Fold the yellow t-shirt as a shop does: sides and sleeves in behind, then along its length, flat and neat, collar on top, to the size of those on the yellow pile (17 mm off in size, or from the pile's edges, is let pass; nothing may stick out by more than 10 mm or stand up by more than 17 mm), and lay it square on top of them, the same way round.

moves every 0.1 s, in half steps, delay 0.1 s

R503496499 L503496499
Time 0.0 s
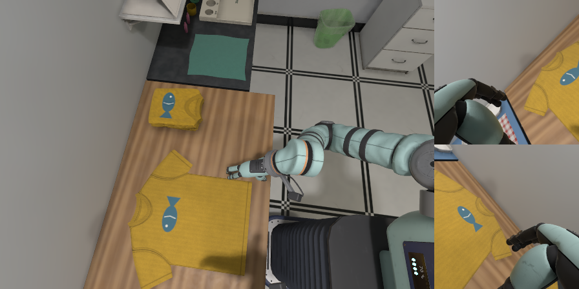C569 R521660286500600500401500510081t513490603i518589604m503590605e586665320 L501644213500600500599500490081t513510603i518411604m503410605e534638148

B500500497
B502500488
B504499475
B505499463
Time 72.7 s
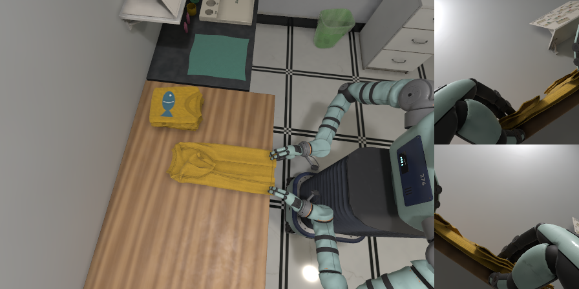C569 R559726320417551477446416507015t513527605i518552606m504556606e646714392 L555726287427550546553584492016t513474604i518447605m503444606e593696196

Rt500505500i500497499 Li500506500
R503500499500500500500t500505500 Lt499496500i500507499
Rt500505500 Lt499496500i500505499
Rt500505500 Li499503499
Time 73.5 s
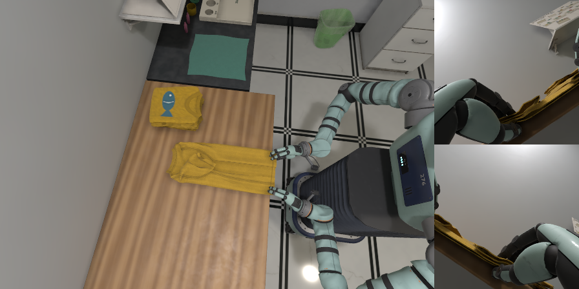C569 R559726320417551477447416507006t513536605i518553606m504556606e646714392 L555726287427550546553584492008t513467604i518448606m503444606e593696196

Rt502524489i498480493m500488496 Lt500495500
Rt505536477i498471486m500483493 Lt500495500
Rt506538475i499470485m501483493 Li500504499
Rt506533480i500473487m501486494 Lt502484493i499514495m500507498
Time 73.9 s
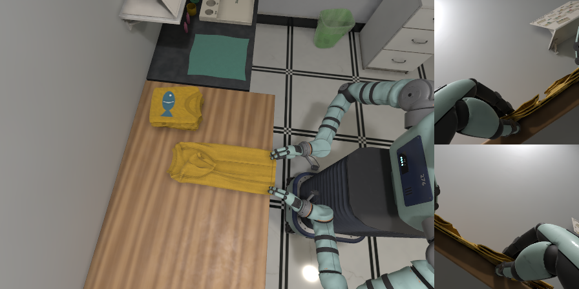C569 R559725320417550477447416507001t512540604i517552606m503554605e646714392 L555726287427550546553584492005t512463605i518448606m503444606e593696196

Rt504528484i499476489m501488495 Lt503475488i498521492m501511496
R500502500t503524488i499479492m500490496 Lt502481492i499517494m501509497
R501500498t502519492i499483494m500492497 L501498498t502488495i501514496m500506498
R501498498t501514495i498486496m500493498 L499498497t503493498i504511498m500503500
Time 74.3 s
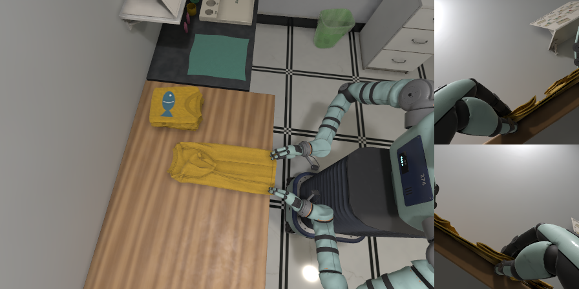C569 R559725320417550477447416507001t514540604i521552606m503554606e646714392 L555725287427550546553584492002t511461605i515448606m504446605e593696196

R498496499t500512495i496488496m500494498 L500496500m500503499
L500494500i499510497
R500494500t500508497i498490497m500495499 L500494500t501490497i499510497m500504499
L500494500
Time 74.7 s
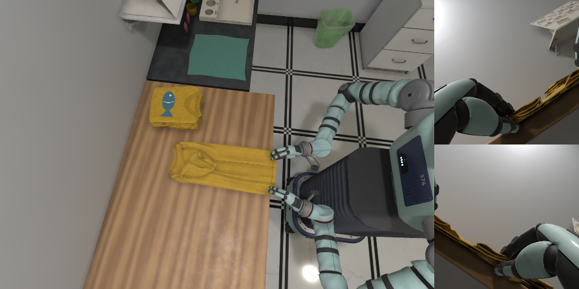C569 R559725320417551477446416507001t513539605i518551606m503553606e646714392 L555725287427550546553584492002t512463605i518450607m504447605e593696196

R499494502 L500494500
R500494500 L500494500i499510497
R500494500t501510497 Lm500503499
Rt501511496i500490497 Lt501488496i499511497m500504499
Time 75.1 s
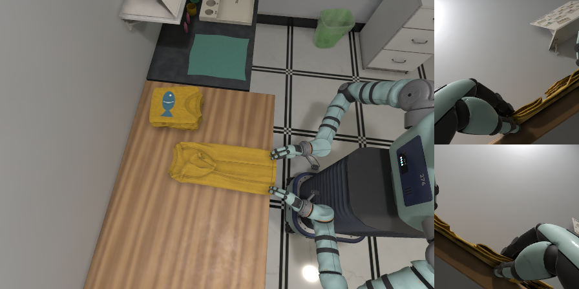C569 R559724320417551477446416507001t512537605i518551606m503552606e646713392 L554724287427551546553584492002t513464605i518450607m503448605e593696196

Rt501512496m501496498 Lt501486495i499511496
Rt501511496i500491497 Lt501485495i499512496
Rt501511497 Lt502484494i499513495m500505498
Lt502482494i499514495
Lt502481493
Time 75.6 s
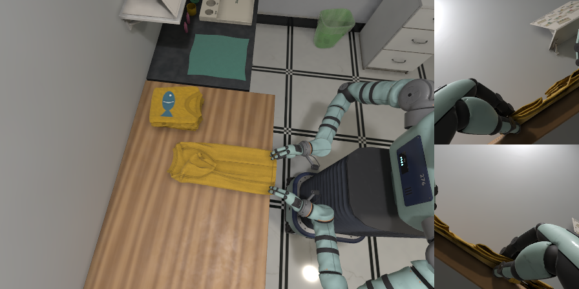C569 R559724320417551477446416507001t513537605i519550606m504551606e646713392 L554724287427551546553584492001t513464605i519450607m503449606e593696196

Rt501512496i499490497 Lt502480493i498515495m500506498
Rt501513495m500495498 Lt502479492i497516494
Rt501514495i498489496 Lt502478491i497517493m501507497
Rt501515495i498488496 Lt502477491i497518493
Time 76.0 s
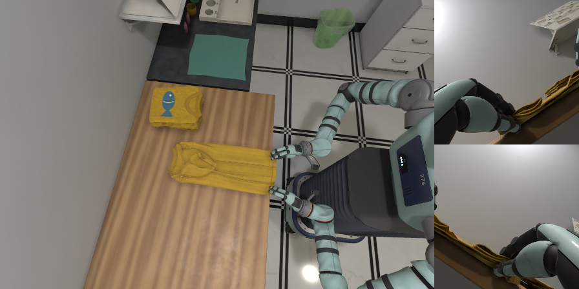C569 R559724320417551477446416507001t513537605i519550607m504551606e646713392 L554724287427551546553584492001t513463605i519451607m503449606e593696196

Rt501513496i499490497 Lt503476490m501507497
Rt501514495i499489496 Lt503475489i498519492
Rt502515495i499488496 Lt504474489i501521492m500508497
Rt502516495m500494498 Lt505473488i502521491m500508496
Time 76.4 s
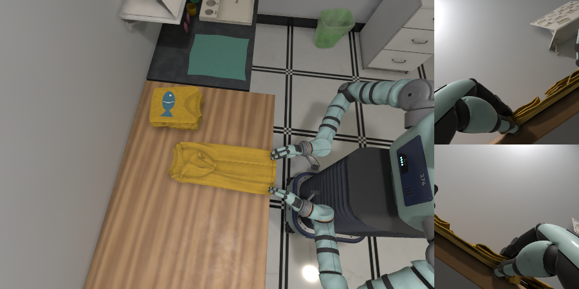C569 R559724320417551477446416507001t513537605i518550607m504551606e646713392 L554724287427551546553584492001t511463605i514450607m504450606e593696196

Rt502517494i499487496 Lt506472487i503522491
Rt502518493i499486495 Lt506471487m500508496
Rt502519493i499485494m500493497 Lt504470486i500523490
Rt502521492i499484494 Lt502475490i498519492m500507497
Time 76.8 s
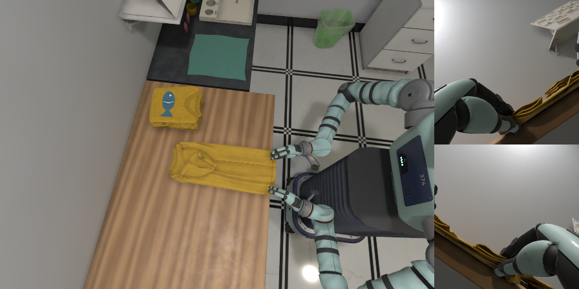C569 R559724320417551477446416507001t513537605i518550607m504551606e646713392 L554724287427551545553584492000t513463605i519451607m503450605e593696196

Rt502522491i498484494m500492497
Rt502523490i498483493
Rt502524490m501492496
Rt503525489i498482492m501491496
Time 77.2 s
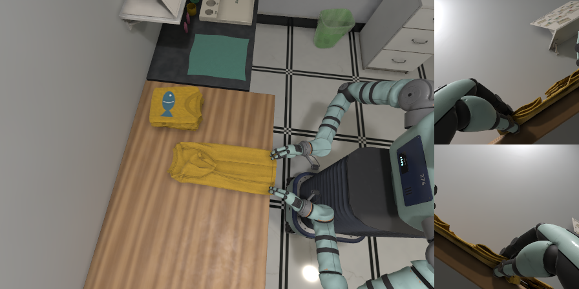C569 R559724320417551477446416507000t513537605i519550607m503551606e646713392 L554724287427551546553584492000t512463605i516450607m503450606e593696196

Rt503526488i496482492
Rt502527488i496481492
Rt503528487m500490495
Rt505529486i500479491
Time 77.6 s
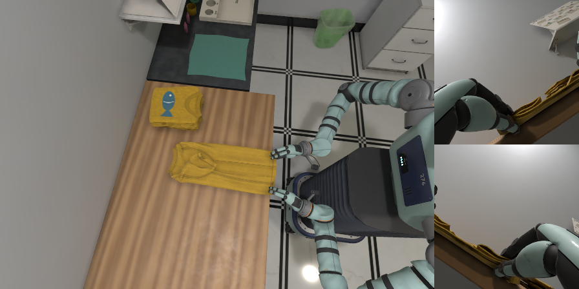C569 R559724320417551477446416507000t511538605i516550606m504551606e646713392 L554724287427551546553584492000t512463605i516450607m503450606e593696196

Ri501478490
Rt505531485m500490495
Rt504532484i497477490m500489495
Rt505532483i499477489
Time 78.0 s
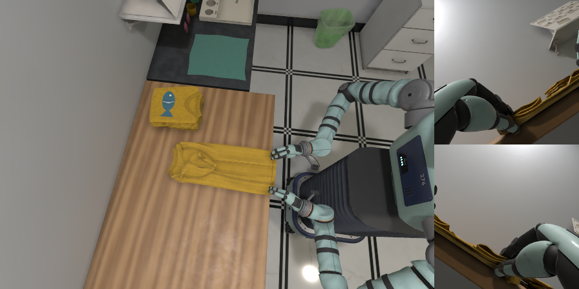C569 R559724320417551477446416507000t512538605i517550607m503551606e646713392 L554724287427551546553584492000t512463605i516450607m503450606e593696196

Rt506533483i499476489
Rt505534481i498475488m502488494
Rt506535480
Rt506536480i498474487
Rt506537479m500487494
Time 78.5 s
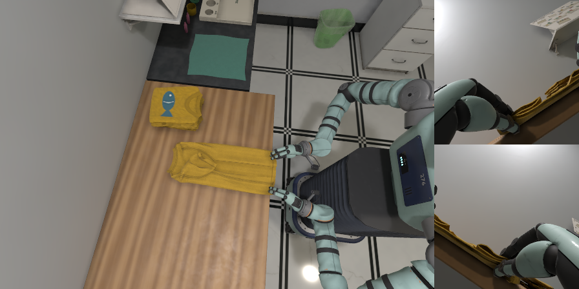C569 R559724320417551477446416507000t512538605i518549607m504551606e646713392 L554724287427551546553584492000t512463605i516450607m503450606e593696196

Rt506537478i498473486
Rt506538477m500486493
Rt506539476i497472485
Rt507540476
Rt507541474i497471484
Rt507541473m500485492
Rt507542472i497470483 L501496498
R503494499499500497500m500484492 L503494499499498497500
R506490499499500494500t508543471i497469482 L504490500499498494500
R506486499500500493500t508543471e492494505 L504486500500500493500
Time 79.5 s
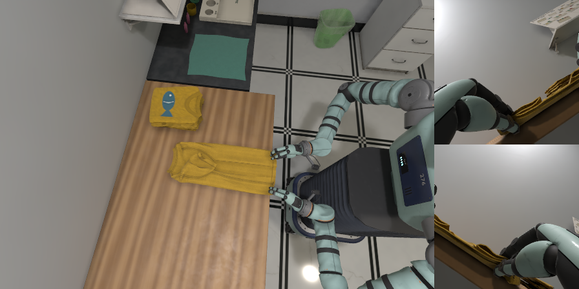C569 R559723320418553477445417508000t512538605i518549607m500549605e646713392 L555723287428553545555583492000t511463605i516450607m503450606e593696195

R504486500499500490500t506538478i498473486m504488494e491494506 L506484499499500490500
R504484500498500489500t504531484i498478490m504492496e494494506 L506482499499500487500t504475490i500520492
R506482499497500486500t503523490i499482493m503495498e493494503 L506482499499500487500t504474489i500521492
R507480497498500485500i498483493m501494497e491494504 L506482499498500485500t504473488i499521491m501508496
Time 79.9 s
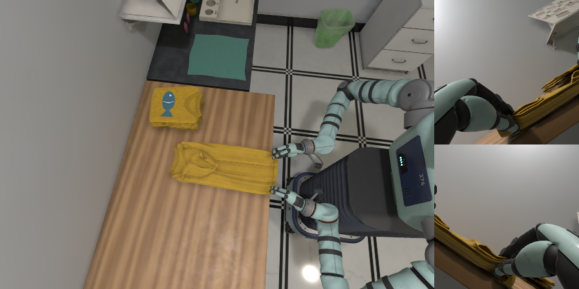C569 R560720320423559476438422509000t513538605i520549607m503549605e645712394 L556720287432559544562578492000t514463605i521451607m503450606e592693194

R506480499499500483500e488494504 L506480499497500482500t502472487
R504480500498500480500e486492503 L504480500497500482500t503471487i497521491
R504480500497500479500e485492502 L504480500497500479500t505470486i499522490m500508496
R504480500497500479500e481492500 L504480500497500479500i500523490m500509496e486474496
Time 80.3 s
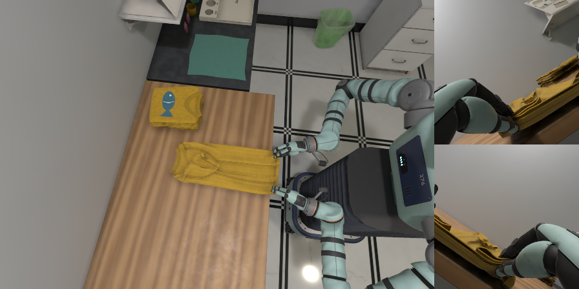C569 R561717320431568475428431510000t510538605i517549606m504549605e643711394 L556718287441568543572569490000t511463605i516451607m504450605e591691193

R504480498497500479500e479492499 L503478499497500479500t505469485e485472498
R503476499497500479500 L503478499498500477500t505468484i498523489e488474497
R503476499498500477500 L503476499498500477500t505467484i498524489e488474497
R503474499498500477500 L503474499497500479500t505466482i498525488m501510495e485472498
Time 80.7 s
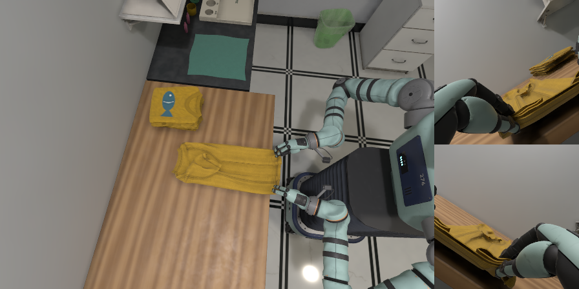C569 R562713320445579473417446512000t510538605i517549606m504549605e638708394 L557713287455579541584554488000t512464605i518451607m503450605e588684192

R504472500498500477500 L503472499497500479500
R504468500497500479500 L503470499497500479500t505465481
R503466499497500479500 L503466499498500477500t505464481i498526487
R503464499498500477500 L503462499496500476500t506463480m500511495
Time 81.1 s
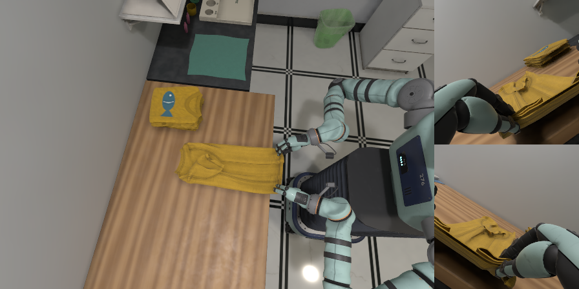C569 R562708320457586471410459513000t510538605i517549606m504549605e633707393 L558708286467586539590541487000t512464605i518451607m504450605e585679192

R503462499498500477500 L503460499495500478500t506463479i498527486
R501456498498500477500 L503458499497500479500t506462479i498527486e482450503
R501452498498500477500 L502454501498500477500t507461478i498528486
R503446499498500477500 L500444500498500477500t507460477i498528485m501511494
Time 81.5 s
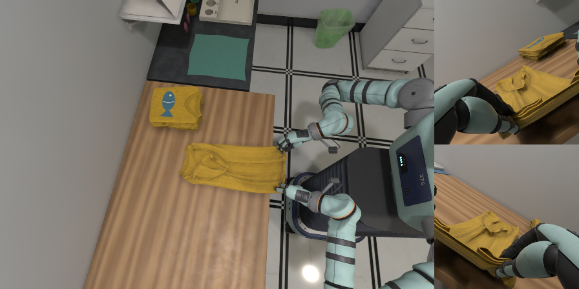C569 R563699319474592469403478514000t510538605i516549606m504549605e622704388 L558699286484592537597522486000t512464605i518452607m503451605e581667193

R503438499497500479500e440450493 L500438500497500479500m501512494
R500432500497500479500 L500434500495500478500t507459476i497529485
R500432500498500477500 L502430501498500477500t507458475i497529484
R502432501498500480500 L503430499498500480500t508458474m502512494
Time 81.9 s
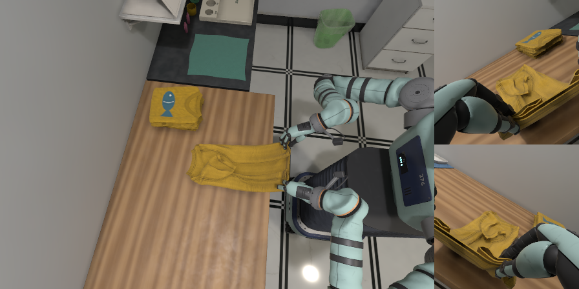C569 R563687319488594467401492514000t510538605i516549606m504549605e612695387 L558687286497594535599508486000t512464605i518452607m502451605e579656193

R503432499498500485500 L501434498497500486500t508457473i497529483
R503436499499498490500e471434505 L503438499498500492500i497530483m502513494
R503442499499498494500 L502442501499500494500t508456471
R503450499499500497500 L502450501500500496500t508455471i497531482m500513493
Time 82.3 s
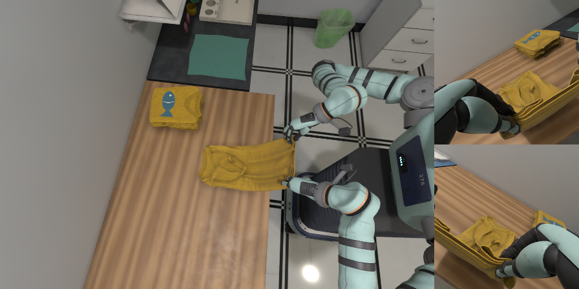C569 R563672319497594466401502514000t510538605i516549606m504549605e601673390 L559672286507594534599498486000t512464605i518452607m505451605e578642194

R503456499499500497500 L502456501500500496500
R503462499 L503462499
R503468499499500497500 L503468499
R502474501 L503476499498500499500
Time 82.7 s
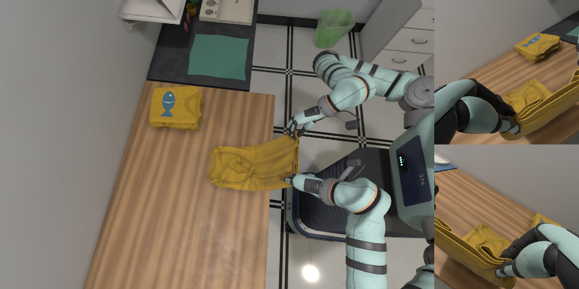C569 R563664319499594466401504514000t510538605i516549606m504549605e600665391 L559664286509594534599496486000t512464605i518452607m505451605e579638195

R502480501e494496494 L500480500
R503488499e495504492 L500488500
Re498504496
hold
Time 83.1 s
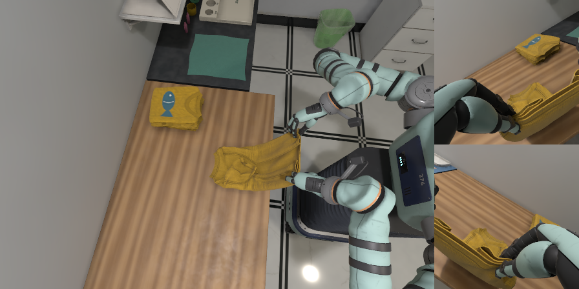C569 R563661319500594466401505514000t510538605i516549606m504549605e599662391 L558662286509594533599495486000t512464605i518452607m505451605e579635195

hold
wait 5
R510496499 L510494499
R517494499 L517494499
R523492498 L523494498
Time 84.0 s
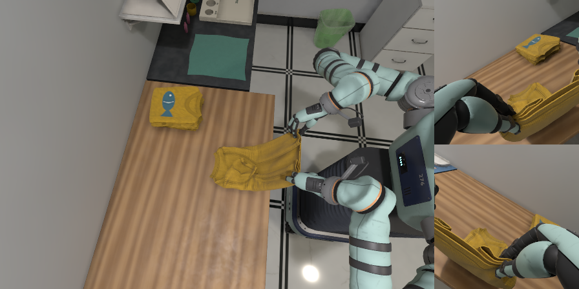C569 R564661319499594466401505514000t510538605i516549606m504549605e599662391 L559661286509594533599495486000t512464605i518452607m505451605e579635195

R525494497 L527494495501500498500
R527496495 L527496495
R527498495 L525498497
R525500497 L524500496
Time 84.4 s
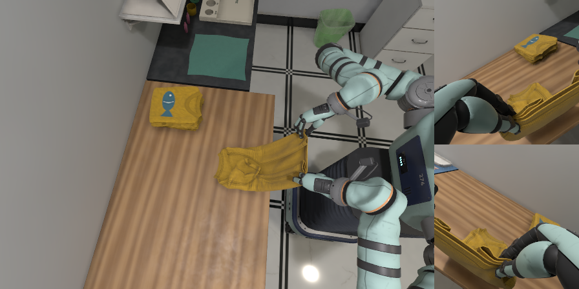C569 R569661318499594466401504514000t510538605i516549606m504549605e600658393 L565661285509594534599495486000t512464605i518452607m505451605e580633194

R522500499 L521500497
R517500499 L517500499
R513500499e499508497 L513500499
hold
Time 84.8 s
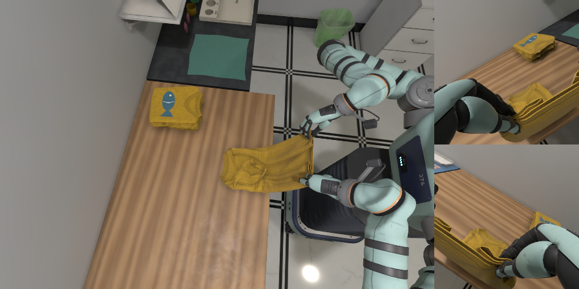C569 R573662318499594466401504514000t510538605i516549606m504549605e601657394 L568662285509594533599495486000t512464605i518452607m505451605e581632193

L503498499
hold
R503496499
hold
hold
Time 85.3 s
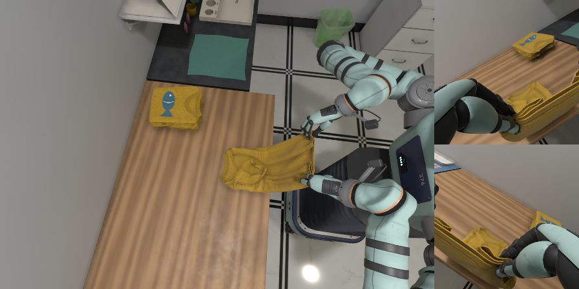C569 R574662318500594466401505514000t510538605i516549606m504549605e601657394 L569662285510594533599495486000t512464605i518452607m505451605e581632193

hold
R497504501 L497502501
R492510502499500497500 L492510502
R485516502 L485518502499500497500
R479522503499500497500 L479522503
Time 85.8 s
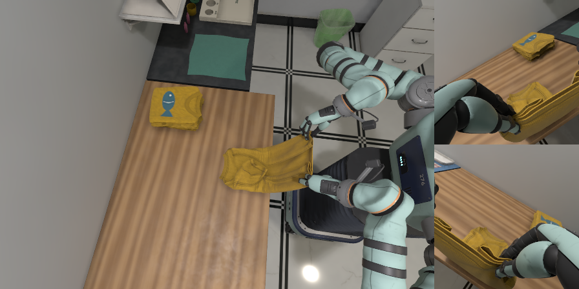C569 R572664318501594465401506514000t510538605i516549606m504549605e601660394 L567664285510594533599494486000t512464605i518452607m505451605e580634194

R473528505499500497500 L475528503499500497500
R469530504499500497500e501556484 L469530504499500497500
R465530504499500497500e501558479 L465532504499500497500m499513493
R462530504500500496500e502552478 L462532504499500494500
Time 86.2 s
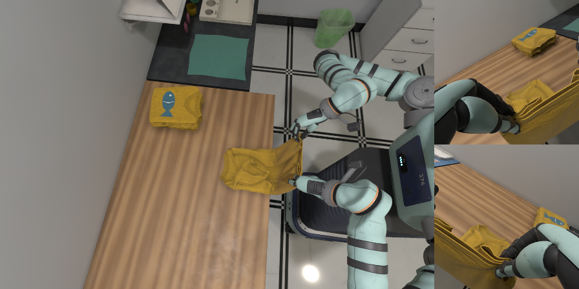C569 R565670319503594465401509514000t510538605i516549606m504549605e601671391 L560671286513594533599491486000t512464605i518452607m505451605e578641194

R462530504499500494500t506525489i500482492m500493497 L462530504499500494500
R464530505499500494500t506529486i500479491m500491496 L462528504499500494500
R461530506499500494500t507533482i500476488m500490495 L462528507500500493500
R461530506500502493500t508536479i500474487m501489495 L461530506500500493500
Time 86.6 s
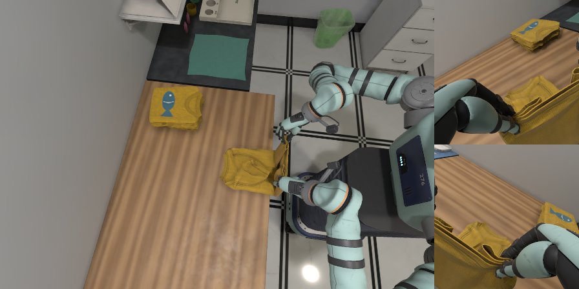C569 R556678320508593464402514513000t510538605i516549606m503549605e602679386 L551678287518593532598486486000t512464605i518452607m503451605e577647197

R462530504499502490500t509540476i499472485m501487494e497530472 L461530506499500490500
R462528504498500492500t510542472i498470483m502486493 L462530504499500490500
R461530506498500492500t509539476i498472485m501487494 L462530504498500492500
R464530505499500490500t509542472i497470483m501486493 L462530504498498492500
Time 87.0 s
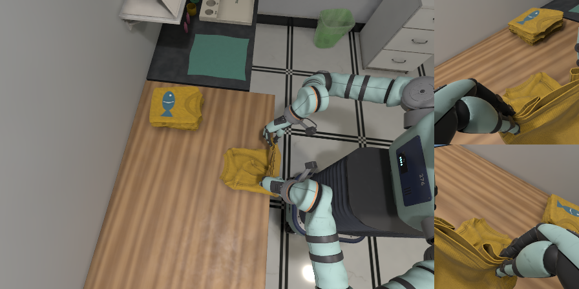C569 R548684321514592463403520514000t510539605i518548606m503549605e601684382 L544684288524592531597479486000t512464605i518452607m503451605e575651200

R464532505499500490500t509542472 L464532505499498490500
R464532505499500490500 L464532505499500490500
R465532506499500490500m504487493e493514470 L464532505499500490500
R465532504498502492500 L465534504499500490500
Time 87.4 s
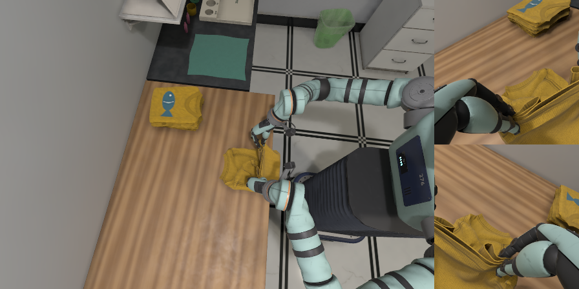C569 R540692323522590463405529513000t510539604i519547606m500548605e600686378 L535692290531590530595471486000t512464605i518452607m503451605e573655205

R465534504499502490500 L465534504499500490500
R465532506499500490500 L465532506498500489500
R466530505499500490500 L466532505498500489500
R468530506499500490500 L466532505499498490500
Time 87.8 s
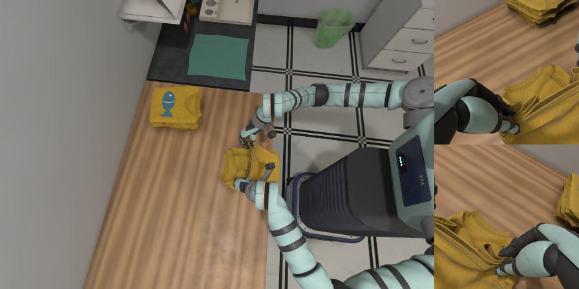C569 R530701324531587461408538513000t511540604i519547606m502549605e597686370 L526701291541587529591461487000t512464605i518452607m503451605e571661214

R471530505498500492500 L469530504499498490500
R472526503498502492500 L472526503498500492500
R476524504498502492500 L476522504497500493500
R479520503500500493500 L479520503499500494500
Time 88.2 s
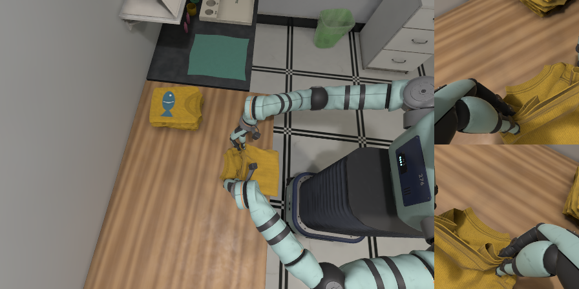C569 R524707325537584460412545512000t511540604i519547606m502549605e594684366 L519707292547584528588455487000t512464605i518452607m503451605e570663220

R482518503500500496500 L482520503499500494500
R485516502500500496500 L483516501499500494500
R486512503499500494500t509539475i496473485 L486512500500500496500
R489510502t507533482i497477489m502490495 L490510501499500497500
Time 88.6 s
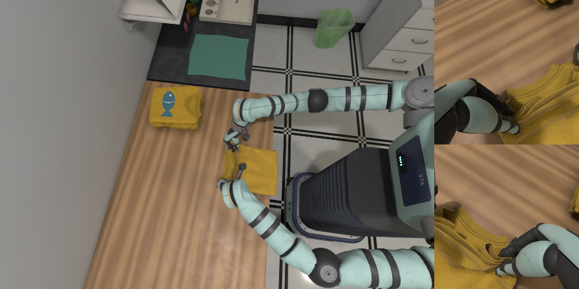C569 R519713326542581460414550512000t511540604i519547606m502549605e591679360 L514713293552581527585450487000t512464605i518452607m503451604e569665230

R493506500501502498500t505526488i497482492m501492497 L493508503499498497500
R497504501501502498500t505522490i497485493m501494497 L497504501
R500500500 L500502500
Rm501493497
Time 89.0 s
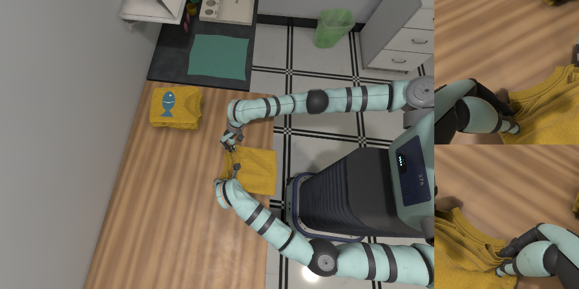C569 R517715326544580459416552512000t510539604i518548606m503550605e590677358 L512715293553580528585448488000t512464605i518452607m503451604e569665234

hold
Rt508522491
Rt508522491 L504496498
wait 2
L506494499
hold
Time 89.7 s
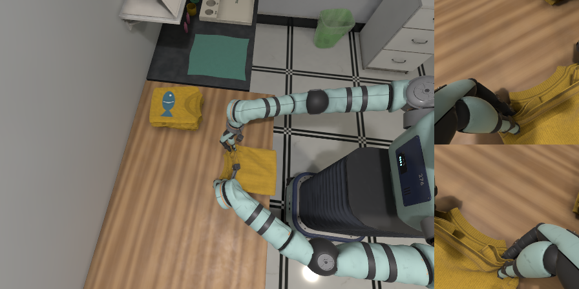C569 R517715326543580459415552512000t507539604i515549606m503551606e590677358 L512715293553580528585448488000t512464605i518452607m503451604e569665234

L504496498
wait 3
Rt507519493i502486495m501493497 Lt507459475i497527484m501511494
Rt506503498i502496497m501499498 L506498499t504479490i499513493m501502498
R504498500t505486500i502507499m501506499 Lt501505498i499494498m501493500
